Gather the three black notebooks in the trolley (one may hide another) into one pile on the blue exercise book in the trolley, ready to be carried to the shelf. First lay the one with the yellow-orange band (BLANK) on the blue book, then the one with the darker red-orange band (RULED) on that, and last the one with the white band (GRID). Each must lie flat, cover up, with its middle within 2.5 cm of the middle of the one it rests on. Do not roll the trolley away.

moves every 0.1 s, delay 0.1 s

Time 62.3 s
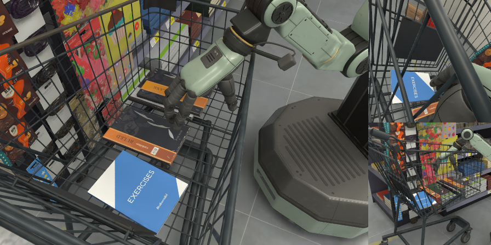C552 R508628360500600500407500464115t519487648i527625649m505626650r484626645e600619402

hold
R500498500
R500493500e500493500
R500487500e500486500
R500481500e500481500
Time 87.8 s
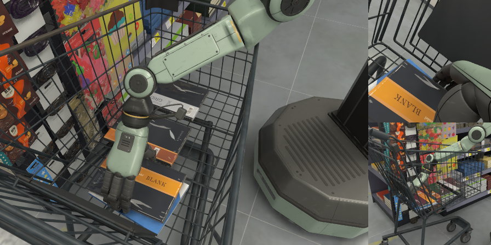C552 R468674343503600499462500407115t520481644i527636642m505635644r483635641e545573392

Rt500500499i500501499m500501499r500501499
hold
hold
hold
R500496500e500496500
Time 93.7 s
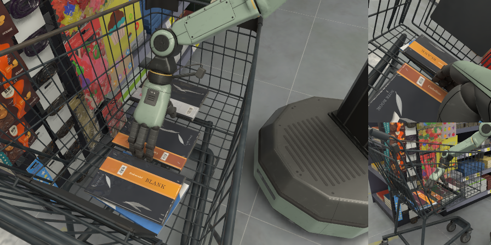C552 R480675380504600502459504409115t519476640i527637641m505638643r484639638e555567410

R502501506
R502500506
R502500505
R500499502i500500501m500498500
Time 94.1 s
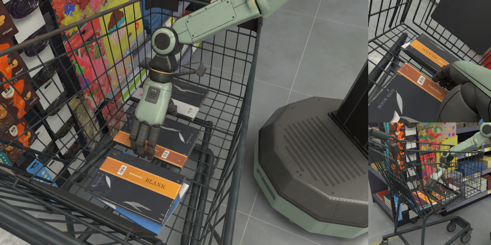C552 R481675382505600502459504409115t519476640i527638641m505639642r483638638e557568412

R499497499500500500500
R499498496498500499500
R500500495496500499500e482482501
Rm500501500e486485501
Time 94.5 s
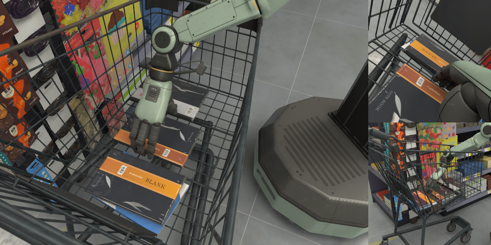C552 R481675381505600500459503409115t519475640i527638642m505637642r483638638e554565412

Re495495501
hold
hold
R500501500e500503500
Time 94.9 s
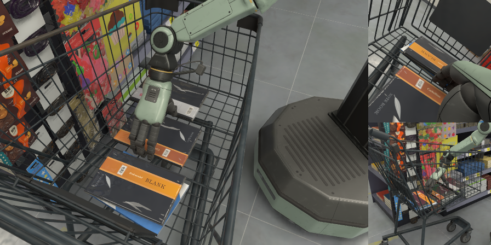C552 R481675381505600499459501409115t519475640i527638642m505638642r483638638e552564412

R500507500e500507500
R500511500e499511500
R499509500e500510500
Rm500500501e500505500
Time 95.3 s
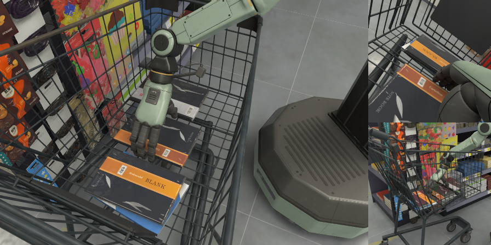C552 R480677381505600498459501409115t519475640i527638642m506638642r483638638e553568412

hold
Rm499499501
hold
Rm498499501
Rt500502502i500495503m499498502r501497502
Rt500504503i500493504m499496504r501495503
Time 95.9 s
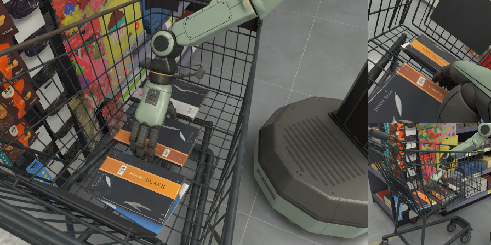C552 R480677381504600498459500409115t519475640i527638642m506638642r483638638e553568412

Rr500495503
Rt501499499m499495504r500496503
Rt500501499i500497501m499498500r500496503
Rt500512503i500491503m499495500r500496503
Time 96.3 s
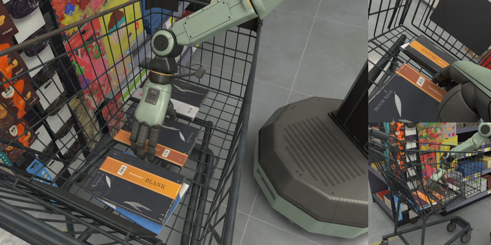C552 R480677381504600497459499409115t519476642i527632645m507637645r484632642e553568412

R503504500t500522506i500486504m499493501
Rt500524506i500486504m499491502r500495501
Ri500484505m499491503r500493502
Rt500520505r500492502
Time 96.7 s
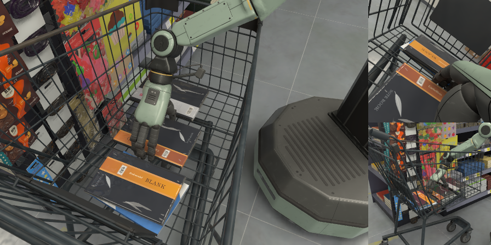C552 R480677380504600498459499409115t520481643i527632645m506635643r484632643e554569412

Rt499518504r500493502
Rt498517504m500493502
Rt498515504i500486505m500494502
Rt498513503i500487504
Rt498512503m500495502
Rt498511502i500488503
Rt498510502m500496501r501494502
Rt498509502i500488504
Rt497510502i500487504
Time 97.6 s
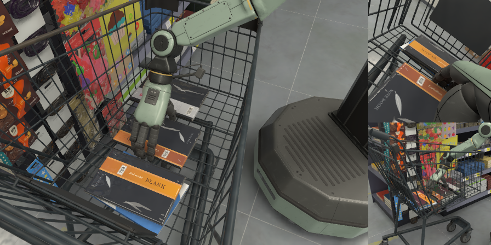C552 R480677380504600498459500409115t520481643i527633645m506635644r484632643e554569412

Rt497511503i500486505m500494502r500493502
R503503501e494493500
R503498501e494488500
R503492501e497485500
R501488500t499511502i500490503m500498500e498485499
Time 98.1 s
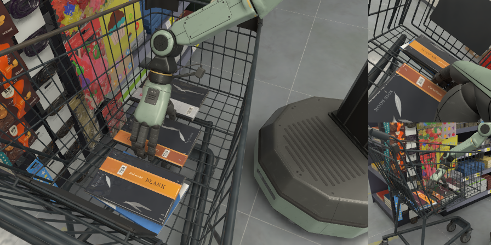C552 R480676381505600498459500409115t519479643i527631646m506632645r484631644e553565412

R499489500t499510502m500501500e498490499
R500495500t499509502i499492503r500495501e499497500
Rt498507501i499490503e500501500
Rt497507501m500499500e499501500
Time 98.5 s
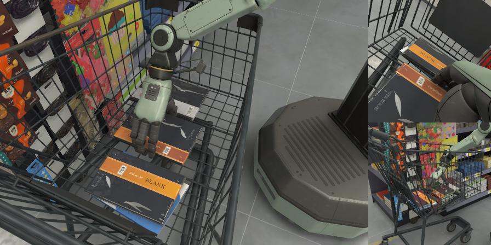C552 R481673381506600499459501409115t520480643i527633646m506634645r484631643e553563412

Rt497506501i500490503e499501500
Ri500490503r501495501e499501500
Re499501500
R500499500
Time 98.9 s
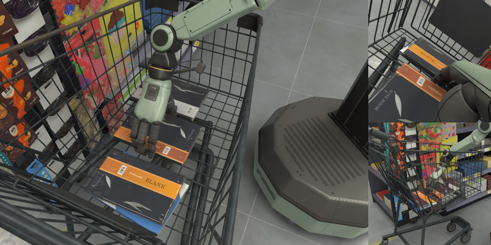C552 R481673381506600499459501409115t519480643i527632645m506633645r484631643e553562412

R498496495t497509502i500489504
R496491488t497510502i500488504m500498500
R493486479499500500500
R490482471499499501500
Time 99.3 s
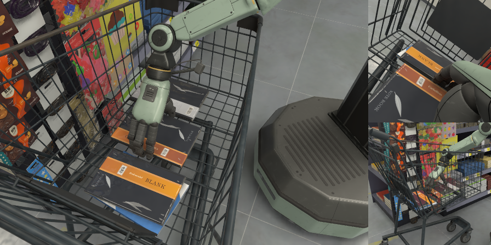C552 R479670375506600498459501409115t519480643i527632645m506633644r484632643e555565409

R488479467499499501500t497509502
R489479467
R489480467499500501500
R489481467499499501500
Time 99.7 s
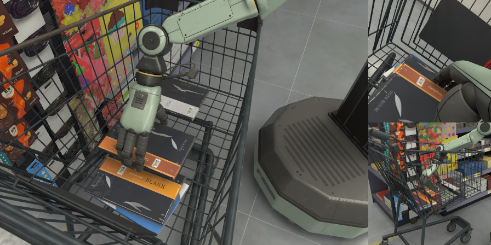C552 R474661361505600497459499409115t518480643i527632646m506633644r484632643e554563402

R489481468499499501500t498508502i500489504m500499501
R488480468
R491483472
R493487478499499501500t499507501i500490503
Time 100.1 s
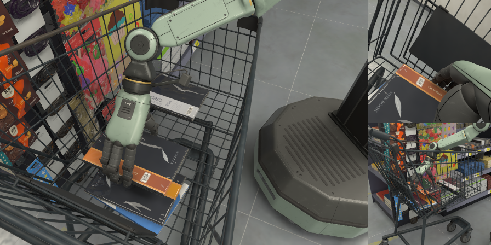C552 R469653347504600497460499408115t518480643i527632646m506633645r484631643e548555395

R496493488t499506501i500491503m501500500
R497496496499500500500t499505501i500492503
Ri500491503
R500499500t498506501i499490503
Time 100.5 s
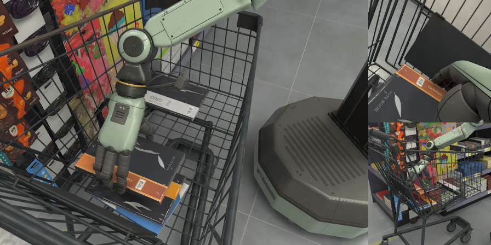C552 R468651343504600496461498408115t519479643i527632646m507633645r484631643e544550393

Rm499500500
Rt499505501i500491503m498498500
Rt499507501
R500502500t499508502i500490503e499501499
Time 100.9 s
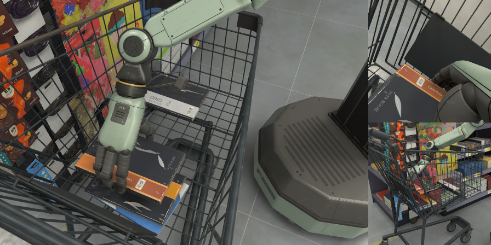C552 R468651343504600496461497408115t519479643i527632646m505633645r484631643e545550393

R500508500t499509502e501510500
R499516500t498509503i500489504m500498501e499514499
R499523500t498510503i500488504m500497501r500494502e495514499
R499526500e496516498
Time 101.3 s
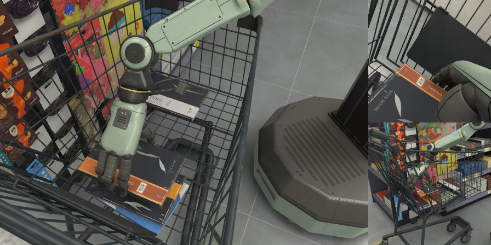C552 R468658343504600496461497408115t519479643i527631646m505632645r484631643e544555393

R499525500t498509502i500490503m501498500e499520499
R499523500t498508501i500491502m501499500e501522499
R499522500t498506501i500492502e500522500
R499518500e501522500
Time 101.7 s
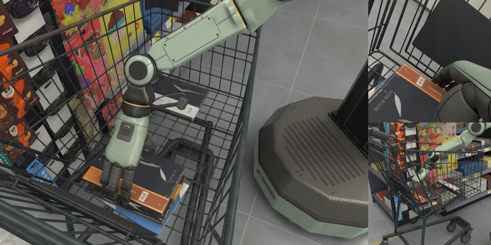C552 R469669343503600496461497408115t519479643i527632645m506632645r484631643e543565393

R498510500t498508502i499490504e506526501
R499503500t497511503i499489504m500498501e504512501
Re501501500
Rt497510502
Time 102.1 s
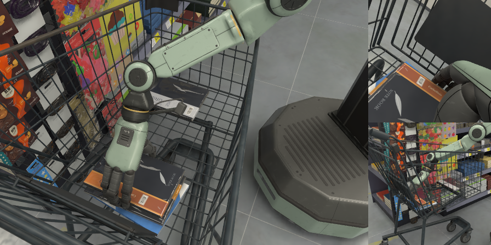C552 R468671343504600496461497408115t519479643i526632646m506632645r484631643e544570393

Rt497508501i500490503
Rt497507501i500491503
R501503500t498503501i500495502m500499500r500497501
Rt500500501i500499500m500499500r500499500
Rt500499500i500501500m500501500r500501500
Ri500501499m500501499r500501499
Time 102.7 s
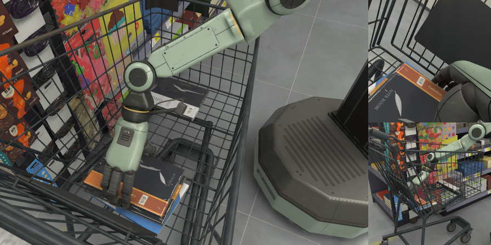C552 R468671343503600496461497408115t519478643i527633645m506632645r483631643e544570393

Rt500500499i500501499m500502499r500501499
Rt500499499i500501499m500502499r500501499
Rt501496497i500504497m500505497r500504497
Rm500504498r500503498
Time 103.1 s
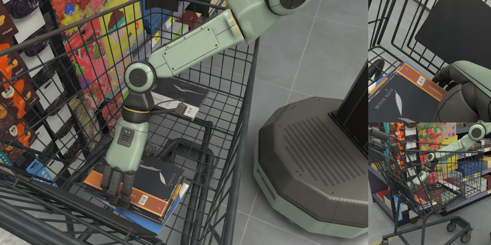C552 R468672343503600495461497408115t519477642i527635644m506635644r483633642e544570393

Rt500498499m500502499
Rt499501500i500502499r500504498
Ri500501500m499499501r500503498
Ri501500500m499500501
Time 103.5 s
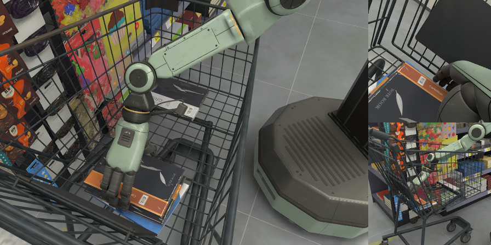C552 R468672343504600496461497408115t520475640i527638642m506637642r483637639e544570393

hold
hold
R500498500e502501500
R500492500e502494500
R500484500e502487500
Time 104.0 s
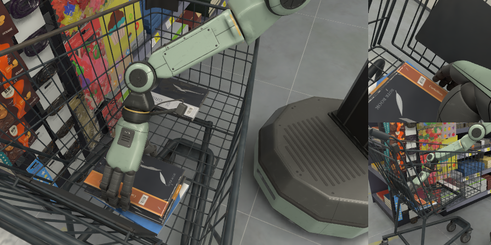C552 R468671343504600496461497408115t519475640i528638642m505638643r483638638e544569393

R500478500e508491501
R501479500e509492502
R502484500e498479499
R500490500e491474498
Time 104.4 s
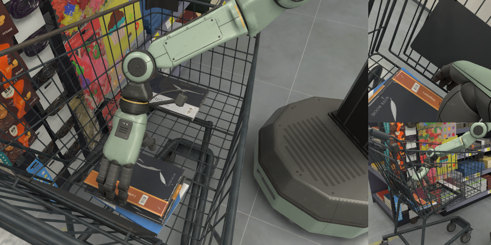C552 R468662343503600496461497408115t519475640i528638642m505638643r483638638e546563393

hold
hold
hold
hold
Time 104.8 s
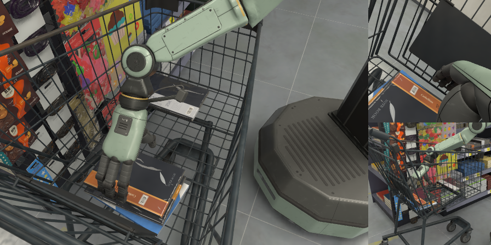C552 R468661343504600496461497408115t519475640i528638642m505638643r483638638e544559393

R495496500500505500500t500499500m500501499
R489491500500510500500t500498499i500501499m500502498r501502499
R485487500500515500500
R479483499500520500500
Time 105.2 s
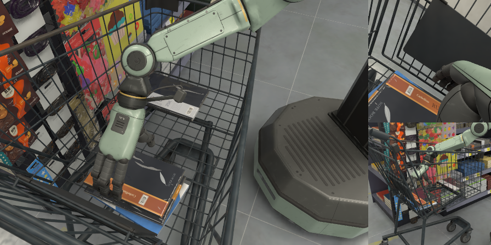C552 R465658343503600495451498413115t519474640i528638641m505639642r484639638e550566394

R477481500501523500500
R475480500501524501500
R479481500500524500500
R482482500500524500500
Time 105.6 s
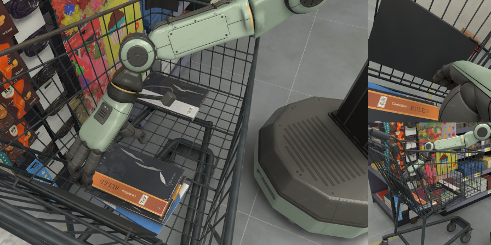C552 R455650343502600495424498435115t519473639i528639641m505640641r484640637e553569392

R484484501501524501500
R487485501501524501500
R491487502501524500500
R494489503501525500500
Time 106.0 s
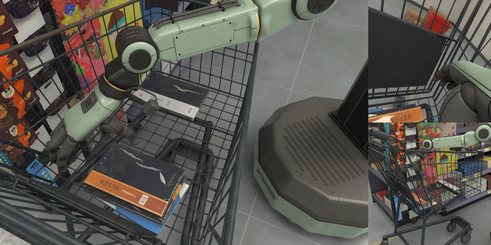C552 R448642344500600495405498468115t519473639i528639641m505640641r484640637e555570388

R496491504501526500500
R499493506501526500500
R502495507501526500500
R504497509501526499500
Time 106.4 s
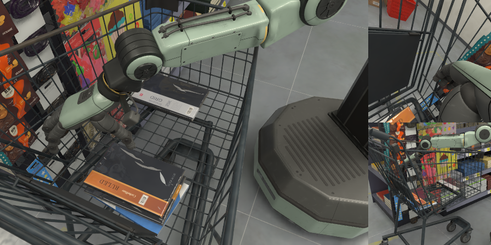C552 R446638346498600495400498507115t519473639i528639641m505640641r484640637e557570383

R504499511501526499500
R505502515501527500500
R507505517501527499500
R509507521501526499500
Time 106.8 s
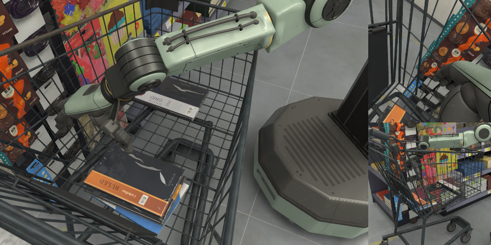C552 R448638352496600496412499547115t519473639i528639641m505640641r484640637e555567379

R510509524501526499500
R512512528500526499500
R514514532500526499500
R516517536501526499500
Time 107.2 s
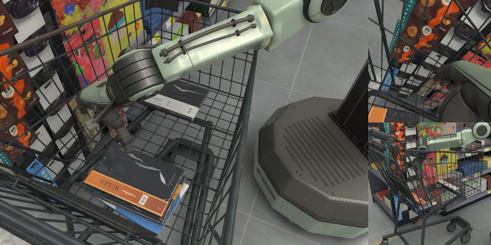C552 R453642363496600497437500578115t519473639i528639641m505640641r484640637e553564379

R517518538501525499500
R520519540500524498500
R521519542500523499500
R522520542500522499500
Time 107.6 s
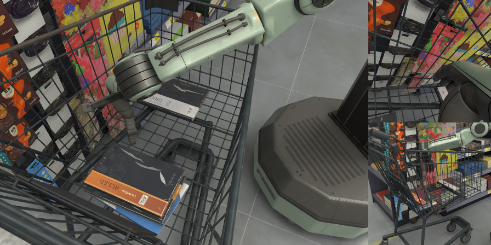C552 R460650380496600499472500596115t519473639i528639641m505640641r484640637e550563383

R522520543500522499500
R522520543500521499500
R524520543500520499500
R524519543500520499500
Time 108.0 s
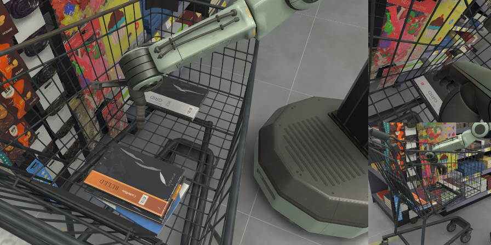C552 R470660400496600499505501600115t519473639i528639641m505640641r484640637e550566392

R524519542500519500500
R522518538500517500500
R520516533501515499500
R515511525500512499500
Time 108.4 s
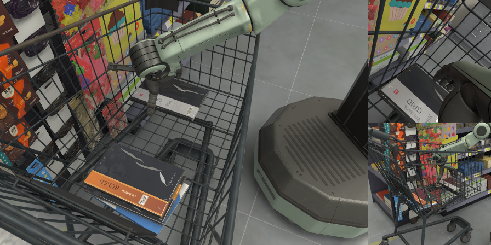C552 R480668418496600500533501594115t519473639i528639641m505640641r484640637e548566400

R510507517500508500500
R506503509
hold
hold
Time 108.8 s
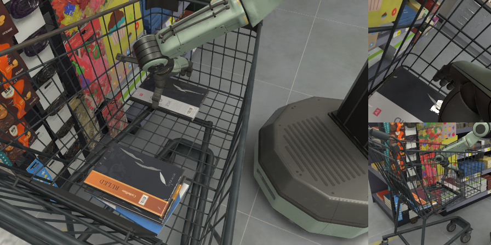C552 R484671424496600500542501591115t519473639i528639641m505640641r484640637e549567403

hold
hold
R499500500e487484498
Re480476498
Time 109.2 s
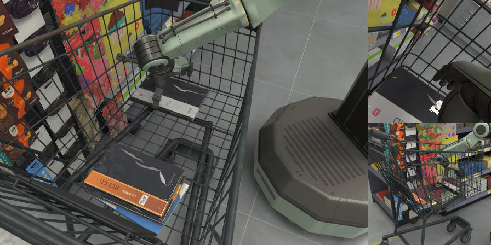C552 R484671424496600501542501591115t519473639i528639641m505640641r484640637e546564402

hold
hold
hold
hold
R500504500e499504500
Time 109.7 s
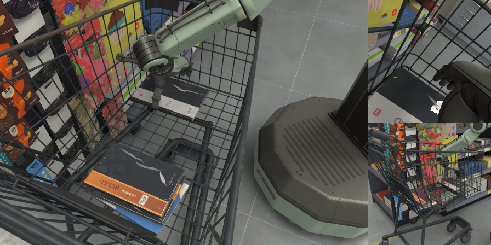C552 R483671424496600501542501591115t519473639i528639641m505640641r484640637e544561402

R500512500e499511500
R500517500e500518500
R500516500e499517500
R500510500e498510500
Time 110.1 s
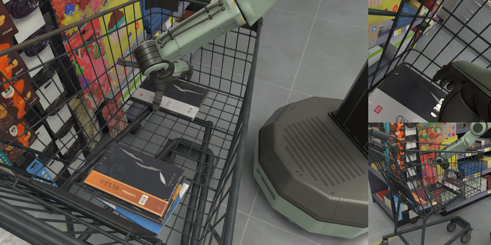C552 R484677424497600501542501591115t519473639i528639641m505640641r484640637e544567402

Re498503500
R500502500500500500500
Re500501501
Rm501500501
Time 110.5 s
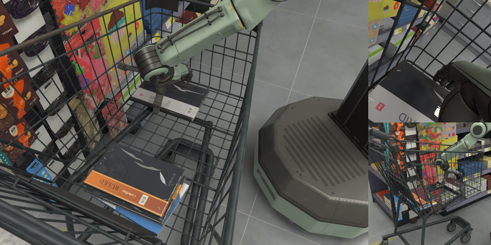C552 R484678424497600501542500591115t519473639i528639641m505640641r484640637e544568402

hold
Rt500503502i500496502m500497502r500495503
Rt500505503i500495503m500495503r500493504
Ri500495503m500495504
